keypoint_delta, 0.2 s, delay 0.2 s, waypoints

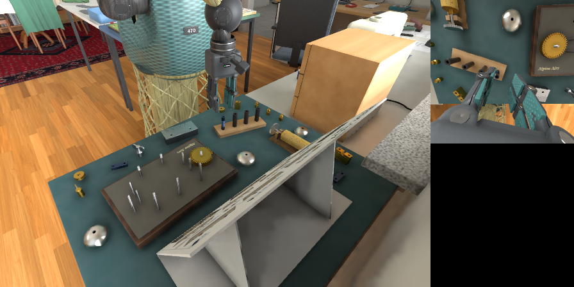R 17 347 589, -1 100 -1, -92 -1 -40, 36. Base. Camera 470, 0 65 76, 100 1 0

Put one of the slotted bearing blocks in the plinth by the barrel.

R524500560492500517511500487 B500500500
